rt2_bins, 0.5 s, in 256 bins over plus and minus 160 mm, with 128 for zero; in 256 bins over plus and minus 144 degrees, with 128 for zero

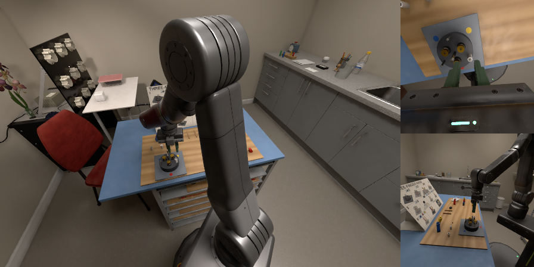R 229 399 135, 0 0 -100, 62 -78 0, 26. Base. Head 31 43. Camera -100 44 675, 63 38 -68, 52 -85 0

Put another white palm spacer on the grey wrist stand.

0 154 201 101 128 128 114 174 128 128 128 128 128
